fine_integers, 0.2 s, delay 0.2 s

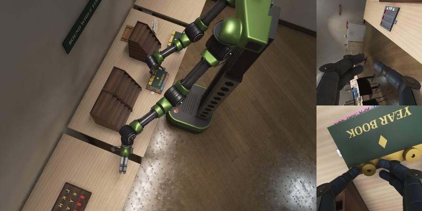R 423 134 86, 0 1 -100, 29 96 1, 34, tips 0 -26 146, 12 25 147, -12 25 147. L 359 924 300, -19 91 -37, 13 -35 -93, 18, tips 0 18 146, 12 -17 147, -12 -17 147. Base. Camera 225 1012 1723, 5 -35 -94, -94 -33 7
42346,13365,8614,-4596,-31069,-184,3416,0,-2626,14560,1151,2485,14661,-1151,2514,14671,35881,92392,30002,-19372,-2564,995,1780,0,1782,14579,1152,-1699,14688,-1151,-1716,14669,0,0,0

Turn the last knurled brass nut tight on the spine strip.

42365,13240,8595,11801,-29115,-68,3386,0,-2553,14557,1152,2496,14655,-1151,2525,14665,35900,92374,30002,-19374,-2563,994,1762,0,1792,14595,1151,-1742,14655,-1151,-1706,14673,-10,-2,3
